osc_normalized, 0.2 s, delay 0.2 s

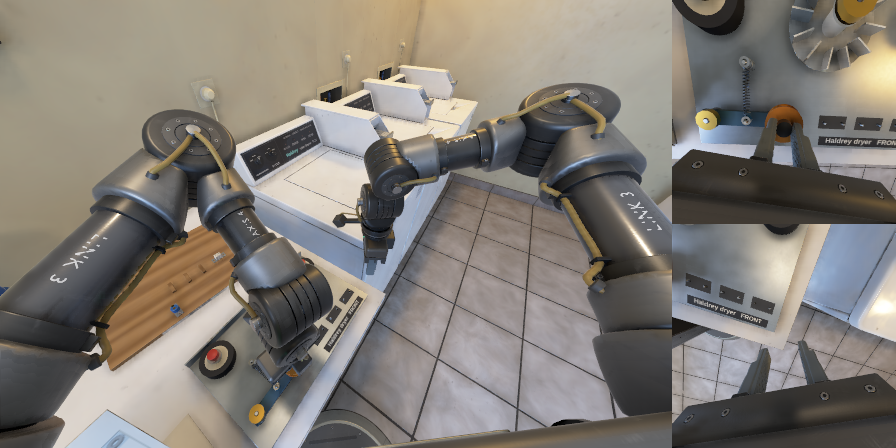R 478 -128 128, 0 0 -100, 99 -13 0, 39. L 289 72 61, 9 8 -99, 65 -76 0, 21. Base. Camera 132 -8 612, 72 -6 -69, -9 -100 0

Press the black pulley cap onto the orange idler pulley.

[0.000, 0.000, 0.000, 0.000, 0.000, 0.000, 0.29, 0.000, -0.001, -0.030, 0.000, 0.000, 0.000, 0.81, 0.000, 0.000, 0.000]
